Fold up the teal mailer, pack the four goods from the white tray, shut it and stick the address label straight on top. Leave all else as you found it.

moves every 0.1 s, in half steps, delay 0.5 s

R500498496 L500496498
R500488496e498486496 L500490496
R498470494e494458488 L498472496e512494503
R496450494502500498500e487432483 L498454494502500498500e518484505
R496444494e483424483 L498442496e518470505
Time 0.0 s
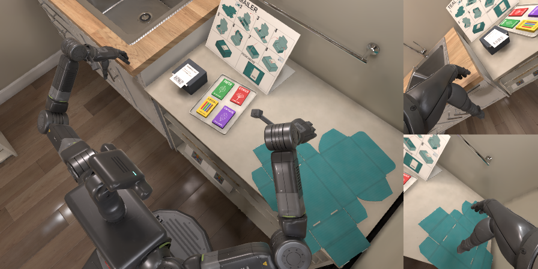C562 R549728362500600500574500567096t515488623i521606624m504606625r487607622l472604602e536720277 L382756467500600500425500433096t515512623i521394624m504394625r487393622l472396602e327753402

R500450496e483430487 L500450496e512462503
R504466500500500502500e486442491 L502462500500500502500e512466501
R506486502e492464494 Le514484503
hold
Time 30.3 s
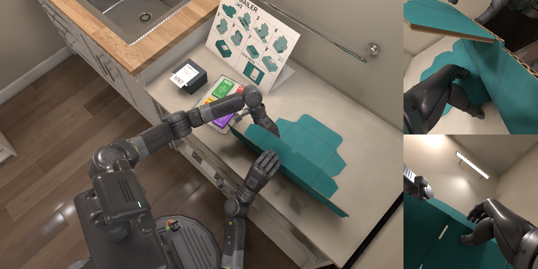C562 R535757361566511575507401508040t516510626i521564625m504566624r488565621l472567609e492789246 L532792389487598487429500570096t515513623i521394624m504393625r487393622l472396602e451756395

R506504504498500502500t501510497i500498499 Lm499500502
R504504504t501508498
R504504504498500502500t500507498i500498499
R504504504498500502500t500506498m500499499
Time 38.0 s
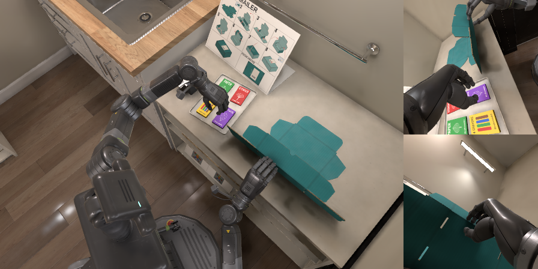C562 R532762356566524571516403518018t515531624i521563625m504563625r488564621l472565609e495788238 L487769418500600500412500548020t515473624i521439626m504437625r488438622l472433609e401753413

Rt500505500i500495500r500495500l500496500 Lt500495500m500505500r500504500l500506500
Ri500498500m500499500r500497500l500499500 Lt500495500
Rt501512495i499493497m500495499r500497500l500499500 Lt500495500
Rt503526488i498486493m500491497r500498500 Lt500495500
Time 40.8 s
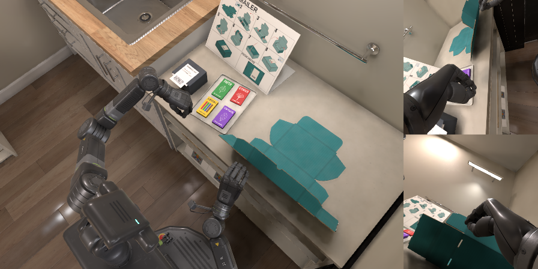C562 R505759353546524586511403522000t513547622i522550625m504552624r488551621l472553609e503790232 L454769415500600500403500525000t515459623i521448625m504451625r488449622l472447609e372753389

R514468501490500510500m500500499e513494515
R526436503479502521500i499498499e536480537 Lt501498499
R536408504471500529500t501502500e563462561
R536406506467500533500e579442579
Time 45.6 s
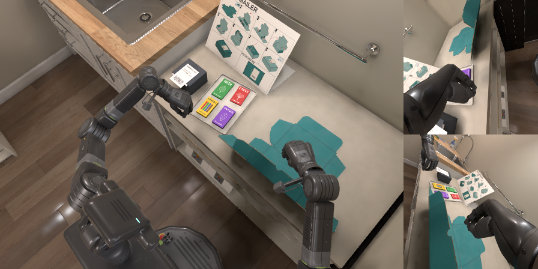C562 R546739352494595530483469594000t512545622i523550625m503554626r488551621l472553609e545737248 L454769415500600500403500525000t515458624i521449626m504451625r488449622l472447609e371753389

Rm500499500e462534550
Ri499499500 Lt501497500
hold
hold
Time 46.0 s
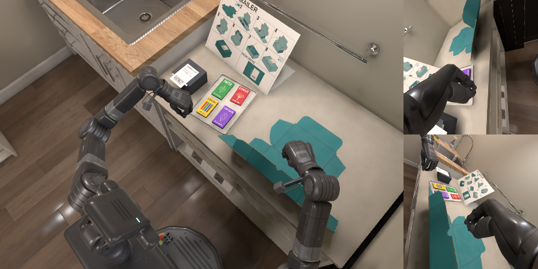C562 R546739352494595530484469594000t512544622i523550625m504553625r488551621l472553609e540747256 L454769415500600500403500525000t515459624i521449626m504451625r488449622l472447609e371753389

Li499503499
hold
hold
R498514496502502500500 Li500503499
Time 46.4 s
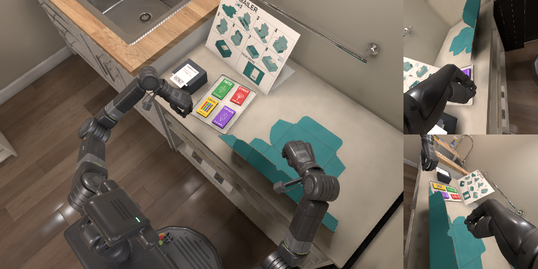C562 R546739352494595530484469594000t512544622i523550626m504553626r488551621l472553609e533754265 L454769415500600500403500525000t515459624i521449626m504451625r488449622l472447609e371753389

R496532492502506500500 Lt500498499
R494548490500508500500
R494548490500508500500
R494550492500508500500
R492550490500508500500e477540483
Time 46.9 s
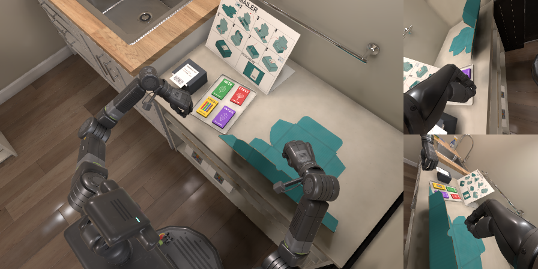C562 R546739352495595530484469594000t512544622i522550626m504553626r488551621l472553609e533754265 L454769415500600500403500525000t515458624i521448626m504451625r488449622l472447609e371753389

R483540481500510500500
R471528469500512500500
R462520460500514500500 Lt501497499i500504499
R460518458500512500500
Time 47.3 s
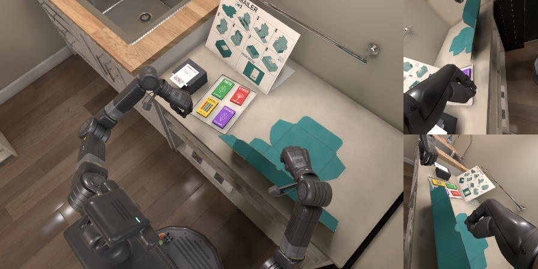C562 R545749351496595531489469594000t512544622i522550626m504553626r488551621l472553609e530762261 L454769415500600500403500525000t515459624i521448626m504451625r488449622l472447609e371753389

R464518461500508500500
R469522467498504500500
R473524471496502500500
R473526471496500500500 Li499502499
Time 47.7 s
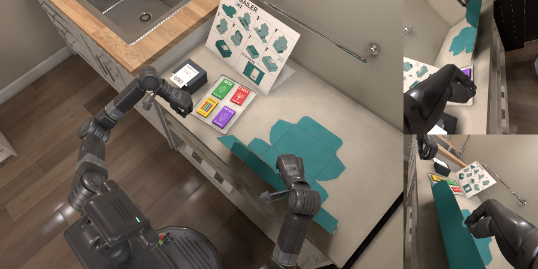C562 R541755347498595531495469595000t512544622i522550626m504553626r488551621l472553609e527768257 L454769415500600500403500525000t515459624i521449626m504451625r488449622l472447609e371753389

R475524471496500500500 Lt500497499
R475526471496500500500
R475528473494500500500
R475534473492498500500 Lt501498499i500503499
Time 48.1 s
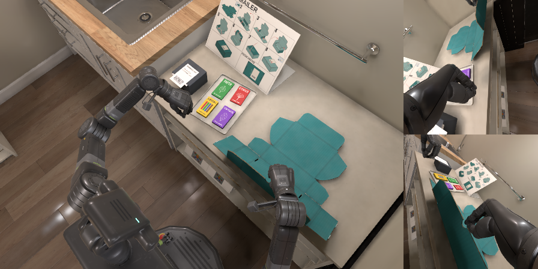C562 R535759341500595530500470595000t512544622i522550626m504553626r488551621l472553609e524774250 L454769415500600500403500525000t515459624i522449626m504451625r488449622l472447609e372753389

R475536475490498500500
R477538475490498500500
R514540491488488493500
R561546513483474485500e527476513
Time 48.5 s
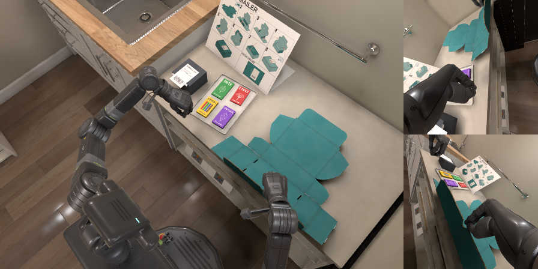C562 R530764336500596528500472596000t512544622i522550626m504553626r488551621l472553609e521777245 L454769415500600500403500525000t514459624i521449626m504451625r488449622l472447609e372753389

R593556528481462481500
R595564528483458481500
R567550517487468485500
R530524505
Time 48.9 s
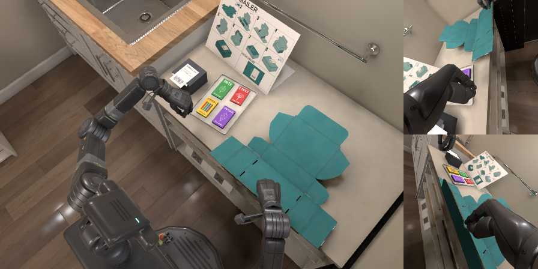C562 R525772331500598522499478598000t512544622i522550626m504553626r488551621l472553609e518780240 L454769415500600500403500525000t515459623i521449626m504451625r488449622l472447609e372753389

R504502498
hold
hold
R502500498500500498500t502498501i501501501m500501500r500502501l500501500 Lt500499500i500501500m500498501r500498500l500498500
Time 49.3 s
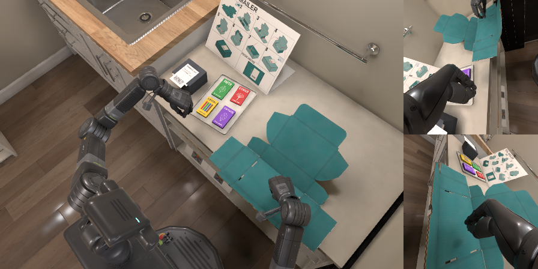C562 R543784336508599510472493596000t512544622i522550626m504553626r488551621l472553609e526773245 L455769415500600500403500525000t515459623i521449626m504451625r488449622l472447609e372753389

R504502498500498496500t501486502i501513503m500509501r499513502l497511502 Lt500513502i501487502m499490502r499486502l498486503
R504504498500496496500t501470502i502528503m500521501r499525501l498528502 Lt500530502i501472502m499472503r499468502l499472502
R504504498500496496500t501466501i501531501m500531500r500532499l501532499 Lt500536500i499464499m500463500r500466500l500467498
R504504498500496496500i499523499m500523499l502521498 Lt500526499r501478498l501479497
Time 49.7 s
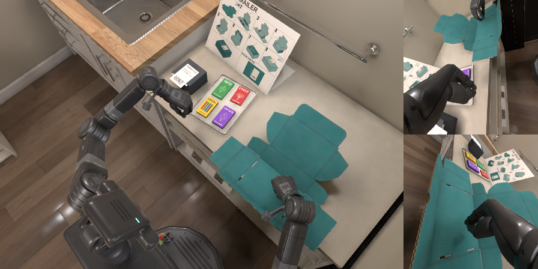C562 R544785336510599509470494595000t512544622i522550626m504553626r488551621l472553609e526773245 L454769415500600500403500525000t515459623i521449626m504451625r488449622l472447609e371753389

R504502498500496496500i498514497m500513499l502510498 Li499485497m500484498r501489498l502487496
R504502498498496496500i498507497 Lm500494499r500495499l502494498
R504504496498496496500t501500500
R504504496498496496500i499501499 Ll500497499
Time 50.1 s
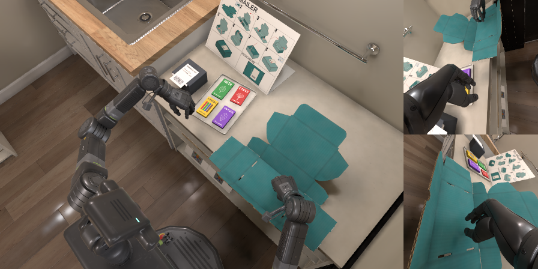C562 R544786336512599509468495595041t514517625i524573630m504574627r487576623l470579611e526773245 L454769415500600500403500525046t515485626i522423628m504424628r487420624l470420612e372753389

R504504496500496496500
R504502498500496496500
R504504498500496494500
R504504498498496496500
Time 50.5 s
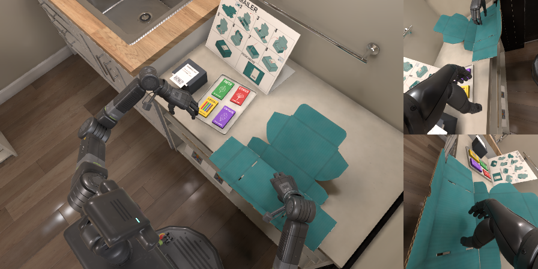C562 R545786336514599509466497594065t514506624i522586626m504587626r487587622l472589609e526772245 L454769415500600500403500525074t515498625i521409625m504408625r488409622l473409608e372753389

R504504498498496496500
R504504498500496496500
R504504498500496494500 L508498496500498500500
R504504496500496496500 L543506486492488500500
